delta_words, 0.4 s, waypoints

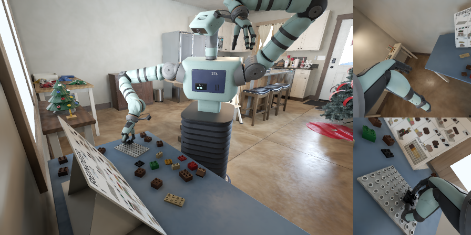R -248 428 773, -1 100 -1, -46 -1 -89, 17, tips 14 19 91, 16 58 91, 5 38 53. L 246 -36 695, 0 100 0, -25 0 97, 81, tips 13 10 103, 18 -89 104, 3 -90 105. Base. Camera 1194, 0 34 94, 100 0 0

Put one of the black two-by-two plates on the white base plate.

R left 23 down 7 away 6 cw 6 close 15t501514495i500487494m500500500 L right 0 B500500500
